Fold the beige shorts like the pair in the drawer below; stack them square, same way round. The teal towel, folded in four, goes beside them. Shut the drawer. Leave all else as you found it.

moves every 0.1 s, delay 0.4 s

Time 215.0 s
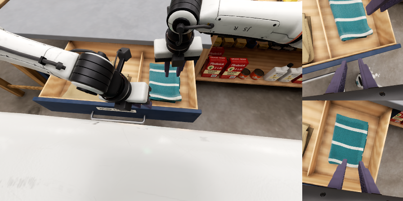C563 R527600334507598521600493500032e593531294 L500606303530593520595473481032e407531302 E506563

hold
hold
hold
hold
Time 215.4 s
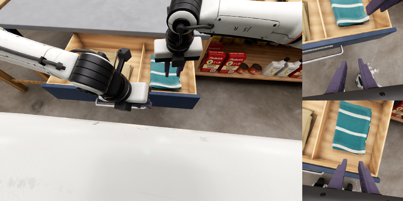C563 R527600334507598521600493500032e594531297 L500606303530593521595473481032e407531305 E506563

hold
hold
L492508505506498505468
L484515510511496509500
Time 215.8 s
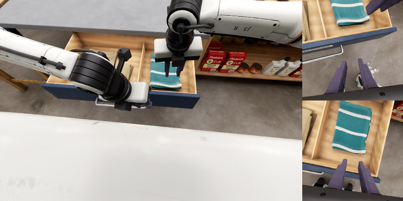C563 R527600334507598521600493500032e594531296 L500606303530593520595473481032e407531304 E506563

L482517512513496510500
L482517513513496510500
L482516512513496510500
L482515512513496510500
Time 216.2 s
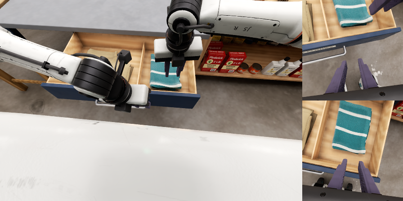C563 R527600334507598520600493500032e594531296 L496609305523593529597481482032e410533306 E506563

L482515512514496505500e512514502
L482515512515498500500e500514497
L482514511515499498500e494516494
L482513511515499498500e492519492
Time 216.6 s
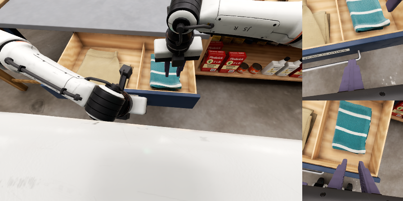C563 R527600334507598520600493500032e594531296 L488617310507587548599499486000e418539309 E506563

L483513511515499498500e489525488
L484512510514499497500e488526485
L490508506509499498500e491516490
Le497506496
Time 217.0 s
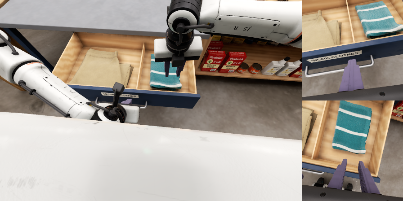C563 R527600334507598521600493500032e594531296 L480623316507574567599501489000e416546306 E506563

hold
hold
hold
hold
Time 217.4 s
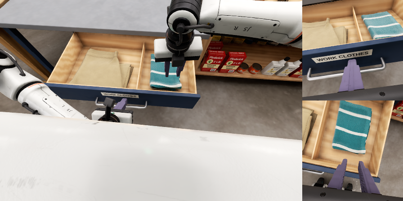C563 R527600334507598521600493500032e594531296 L476627318508564576600500490000e412553302 E506563

L500499500
hold
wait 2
L501501504
L501502508e496502497
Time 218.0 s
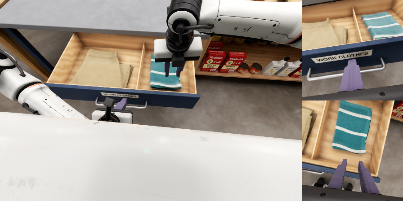C563 R527600334507598520600493500032e594531296 L476627318508564576600500490000e412553302 E506563

L501502510e492503495
L501501511e492502495
L501500513e491501495
L501499518e491501494
L502499522e494498497
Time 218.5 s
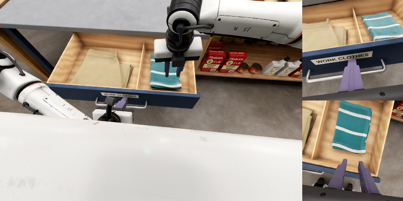C563 R527600334507598520600493500032e594531296 L476627321507564576600500490000e410553301 E506563

L502499525
L502499528
L503499531
L503499534e503489506
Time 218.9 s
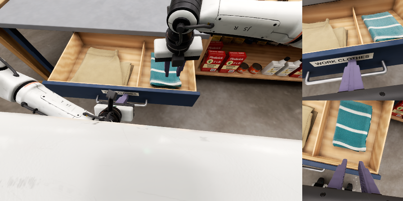C563 R527600334507598521600493500032e594531296 L477627326508565576600500490000e407554299 E506563

L503499536
L504499537
L504499536
L504499536e507493506
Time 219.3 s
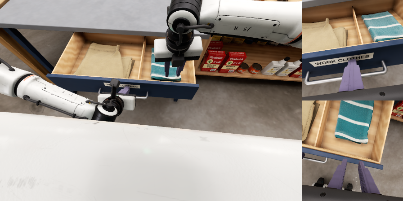C563 R527600334507598521600493500032e594531296 L478627338508565576600500490000e407550301 E506563

L503499536e509492507
L503499536e508494506
L503499536e509496506
L504499535e510496506
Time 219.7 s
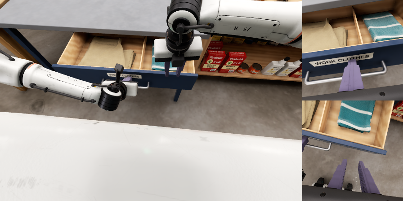C563 R527600334507598521600493500032e594531296 L480628353508565576600500490000e409547303 E506563

L504499535e512497506
L504499535
L503499535
L503499534
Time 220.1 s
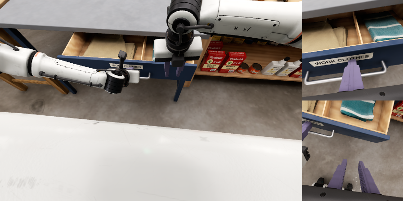C563 R527600334507598521600493500032e594530296 L481627368508565576600500490000e413545306 E506563

L503499532e515498506
L503500531e518498507
L503500530
L503500527
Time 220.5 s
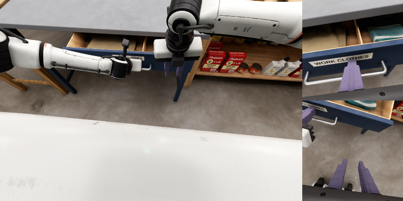C563 R527600334507598521600493500032e594531296 L483627383508565576600500490000e419545308 E506563

L502500524
L502500522
L502501519500500501500
L502501516
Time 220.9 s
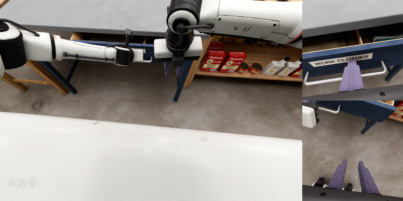C563 R527600334507598521600493500032e594531296 L484627397508564576600499490000e426544310 E506563

L501501514
L501500512
L501500510
L501500509
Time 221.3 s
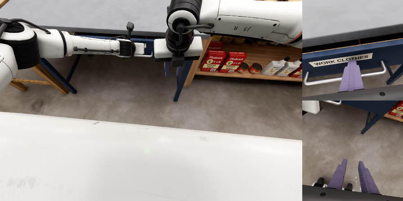C563 R527600334507598521600493500032e594531296 L485627406507565576600500490000e433546311 E506563

L501500508
L500500505e506498501
L500500504
L500500504
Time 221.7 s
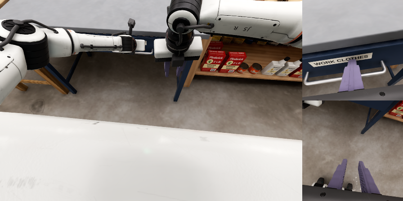C563 R527600334507598521600493500032e594531296 L485627411507565576600500490000e436547312 E506563

hold
hold
L500500506
L500500507
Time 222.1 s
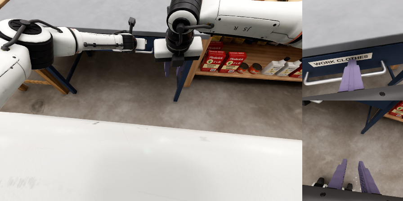C563 R527600334507598521600493500032e594531296 L486627412507565576600500490000e438546312 E506563

L500500508
hold
hold
L498495495502501500540
L496489482502501499540
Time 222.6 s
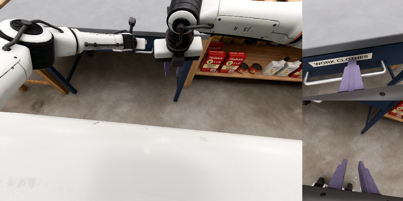C563 R527600334507598521600493500032e594531297 L486627413507565576600500490000e439546312 E506563

L493487467499500499540
L488484462497500500540e465478496
L487484461495500501540
L486486460494500501533
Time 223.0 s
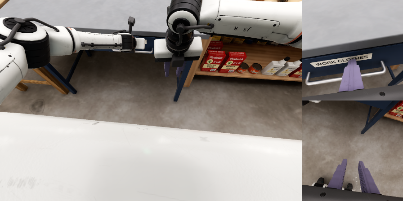C563 R527600334507598520600493500032e594531296 L485625408508564576599500490000e432544311 E506563

L486486460494500500500
L486486460495500500500e471481489
L486486460495500501500
L486486460494500501500
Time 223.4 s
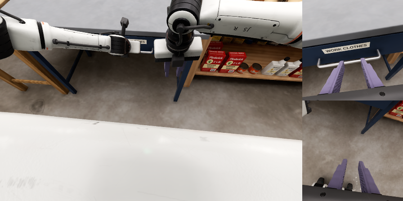C563 R527600334507598520600493500032e594531296 L479618392508568573599500490061e418536309 E506563

L486485460494500501500
Re499500500 L486485460495500501500e478485485
L486486460495500501500e480485485
L486486460494500501500
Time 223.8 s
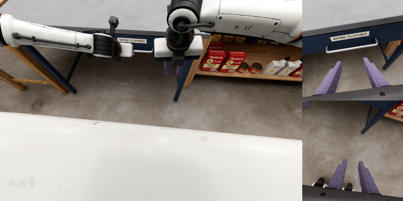C563 R527599334507598520600493500032e594530296 L473611374508574567599499490061e406528304 E506563

L486486459494500501500
L487486462495499501500
L492492476
L497498492498500500500
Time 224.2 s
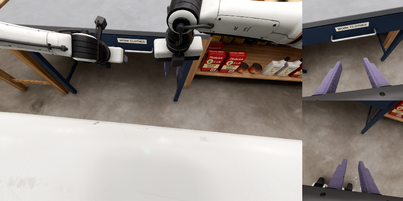C563 R527600334507598520600493500032e594531296 L467604357507578562599500489061e396523297 E506563

hold
hold
hold
hold
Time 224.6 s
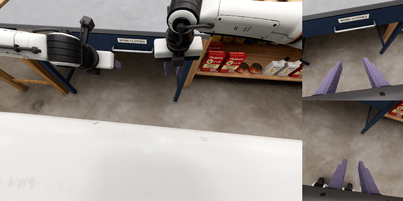C563 R527600334507598520600493500032e594531296 L463601347506581558599500490061e390521292 E506563

hold
hold
hold
hold
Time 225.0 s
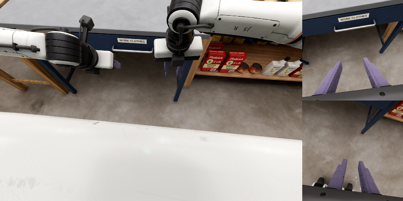C563 R527600334507598520600493500032e594531296 L463601347506581558599500490061e390521291 E506563

hold
hold
hold
hold
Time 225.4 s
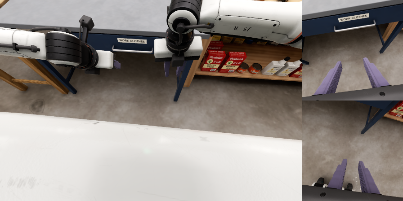C563 R527600334507598520600493500032e594531296 L463601347506581558599500490061e390521292 E506563

done
